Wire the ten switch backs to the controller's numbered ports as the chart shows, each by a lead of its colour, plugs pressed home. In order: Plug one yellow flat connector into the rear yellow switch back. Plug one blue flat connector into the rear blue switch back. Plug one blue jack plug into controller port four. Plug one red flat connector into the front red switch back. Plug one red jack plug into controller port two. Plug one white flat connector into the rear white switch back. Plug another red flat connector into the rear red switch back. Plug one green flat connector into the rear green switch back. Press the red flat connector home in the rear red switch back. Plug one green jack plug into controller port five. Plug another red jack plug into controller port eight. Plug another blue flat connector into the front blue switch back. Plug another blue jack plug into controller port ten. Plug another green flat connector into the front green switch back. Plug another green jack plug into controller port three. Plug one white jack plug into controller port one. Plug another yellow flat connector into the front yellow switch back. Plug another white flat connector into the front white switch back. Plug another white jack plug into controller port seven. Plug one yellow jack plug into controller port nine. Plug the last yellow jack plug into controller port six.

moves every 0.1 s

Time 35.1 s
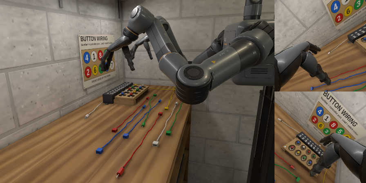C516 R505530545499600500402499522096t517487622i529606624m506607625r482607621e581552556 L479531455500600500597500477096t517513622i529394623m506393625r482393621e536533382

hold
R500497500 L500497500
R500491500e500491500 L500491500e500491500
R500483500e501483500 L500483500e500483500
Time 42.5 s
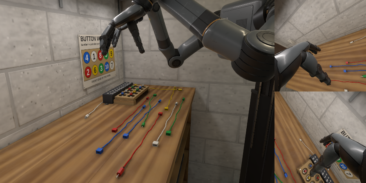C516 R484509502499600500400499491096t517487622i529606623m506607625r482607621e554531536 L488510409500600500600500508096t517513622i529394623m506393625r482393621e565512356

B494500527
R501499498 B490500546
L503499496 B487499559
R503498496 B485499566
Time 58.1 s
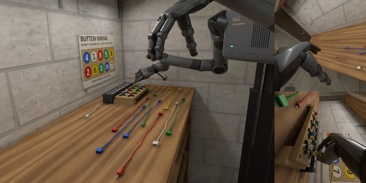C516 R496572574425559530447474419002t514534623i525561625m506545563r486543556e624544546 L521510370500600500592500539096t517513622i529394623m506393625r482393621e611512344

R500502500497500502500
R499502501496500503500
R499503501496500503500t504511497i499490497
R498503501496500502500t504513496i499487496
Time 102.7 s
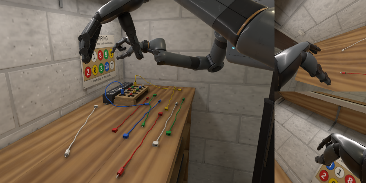C516 R474520490420558487443418489012t517527624i525566625m506543574r487540566e605537525 L485510362500600500599500514096t517513622i529394623m506393625r482393621e565512314

R491481483
R495488491e487497503
Re495498502
R500498499
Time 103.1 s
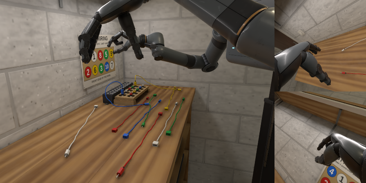C516 R470512484419557486444418490012t517527624i525566625m506543574r487540566e599537525 L485510362500600500599500514096t517513622i529394623m506393625r482393621e565512314

hold
hold
L500500501 B500500498
R501500501 B500500487
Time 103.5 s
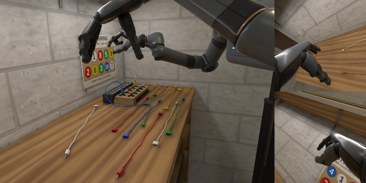C516 R470512484419557486444418490012t517527624i525566625m506543574r487540566e599537525 L485510363500600501599500514096t517513622i529394623m506393625r482393621e565512314

B500500470
R501500502500501500500 L500500502 B500500458
B500500461
B500500478
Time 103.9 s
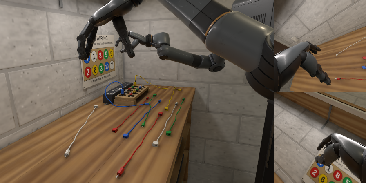C516 R478512500418557495443418497012t517527624i525566625m506543574r487540566e610537527 L480510378500600500600500504096t517513622i529394623m506393625r482393621e554512321

hold
R499499496 L500500495
hold
hold
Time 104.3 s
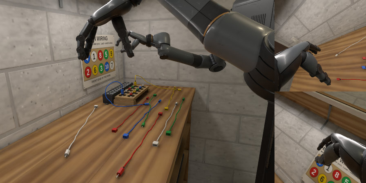C516 R478512500418557496443418497012t517527624i525566625m506543574r487540566e611537527 L479510378500600501600500503096t517513622i529394623m506393625r482393621e554512322

hold
hold
hold
hold
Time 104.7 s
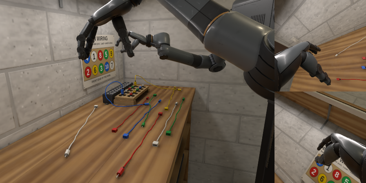C516 R478512501418557496443418497012t517527624i525566625m506543574r487540566e610537527 L480510378500600500600500503096t517513622i529394623m506393625r482393621e554512322

hold
hold
Rt500498500i500503500
Rt500488502i501514502
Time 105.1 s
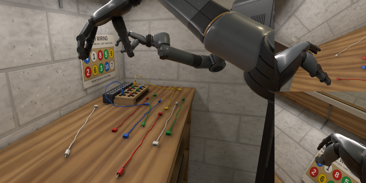C516 R478512501418557496443418497014t517526624i525568625m506543574r487540566e610537527 L479510378500600500600500503096t517513622i529394623m506393625r482393621e554512322

Rt500474501i502525501
Rt500469499i503531499
Rt500473496i502523497
Ri501513497
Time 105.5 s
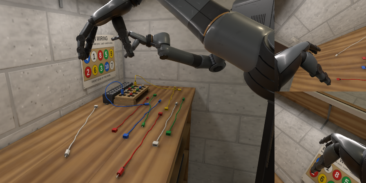C516 R478512501418557496443418497061t517495624i528601625m506543574r487540566e611537527 L479510378500600501600500503096t517513622i529394623m506393625r482393621e554512322

Rt500492498
hold
hold
hold
R501502500501501497500t500512502i499495501
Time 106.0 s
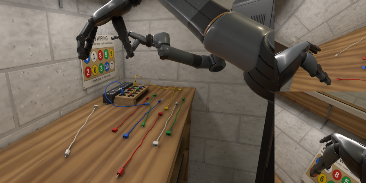C516 R478512501418557496443418497071t516487622i529605624m506543574r487540566e611537527 L479510378500600500600500503096t517513622i529394623m506393625r482393621e554512322

R503505500503501494500i499489501
R505510501505502489500t500513501i499489501
R506514501508503484500t500510496i499488496
R507518500511503478500t500511490i499489491
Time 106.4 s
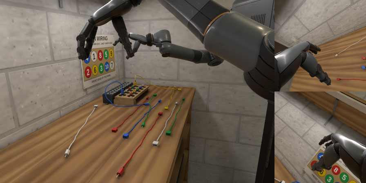C516 R480516501426567502433426494051t517501624i528593625m506543574r487540566e610528535 L479510378500600500600500503096t517513622i529394623m506393625r482393621e554512322

R508521500512501475500t500512485i499488486
R508521501512498473500t500510488i499489488
R508521502512496473500t500510493i499490493e480434521
R508521501512493473500t500510498i499490498e477437513
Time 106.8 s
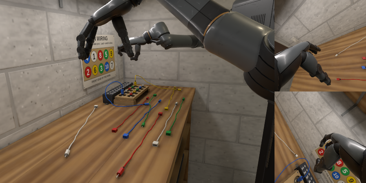C516 R485528503459589518409462481025t517517608i526575610m506543575r487540566e603502547 L479510378500600500600500503096t517513622i529394623m506393625r482393621e554512322

R508522501511490473500t500511499i499490499e476444506
R508521502509488474500t501501499i500499499e477455500 Le500500500
R508521503507486475500t501503499i500496498m500500498r500500498e477475497 Le501498500
R507520503506484476500t500498500i500497500m500500501r500500501e477495497
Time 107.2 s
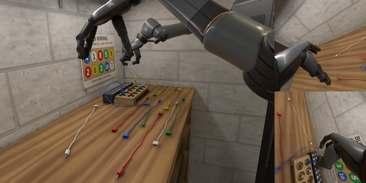C516 R489536505487595527406498465015t517525607i526568608m506543574r487540566e593484548 L479510378500600500600500503096t517513622i529394623m506393625r482393621e554512322

R508522502504482476500t500502501m500500501r500500501e476511496
R507520501502480477500t500503500e477519495
R507520501501479479500t500504500
R507521501500478480500t500502499i500496499m500500499r500500499
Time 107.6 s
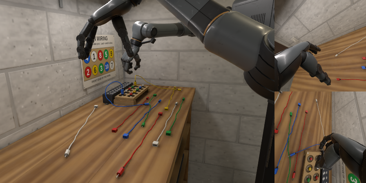C516 R493545506512594533424530442010t518527608i526564609m506543575r487540567e583490546 L479510378500600500600500503096t517513622i529394623m506393625r482393621e554512322

R507521501498477481500t500506498i499492497m500500497r500500497
R506520501496476482500t500499500i500499500m500501500r500499500
R505521501495476483500t499500501i500503502m500500501r500500501
R504522501493476484500t500498501
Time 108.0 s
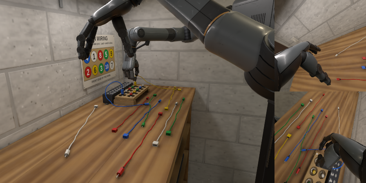C516 R496554507525590536459544420006t518530607i525560608m506544574r487540566e573498541 L479510378500600500600500503096t517513622i529394623m506393625r482393621e554512322

R504522502491476485500
R504522502490477486500i500501500
R504522501488477487500
R504522501486478489500
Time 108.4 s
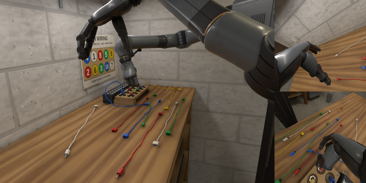C516 R498565508533588533505533406008t517529608i525563609m506544575r487540567e563505534 L479510378500600500600500503096t517513622i529394623m506393625r482393621e554512322

R504523502486479490500
R504526503488482490500
R505528502491487492500e483510482
R505528501495492495500e489505488
